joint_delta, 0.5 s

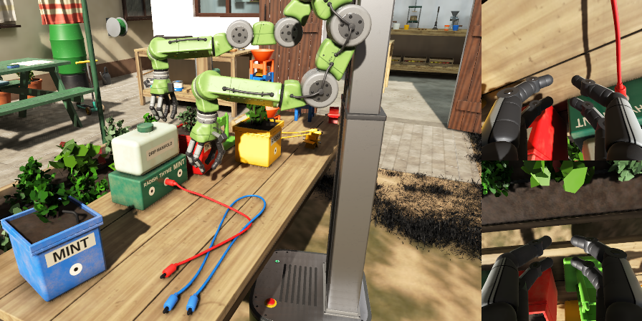R joints -9 21 55 10 33 -104 150, 610 -116 135, -1 0 -100, -32 -95 0, 26, tips 18 -21 147, 18 21 146, -18 21 147, -18 -22 147. L joints 6 -46 55 88 149 111 9, 355 202 80, 10 -9 -99, 63 77 0, 25, tips 18 21 146, 18 -20 146, -18 -20 146, -18 20 146. Torso joints 781. Base. Camera 36 1239 542, 18 -91 -38, -98 -19 -1

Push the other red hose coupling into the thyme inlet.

R503539451488495516495501t500500500i500500500m500500500r500499500 L456469493523515485462501t500500500i500499500m500499500r500501500 B500500500
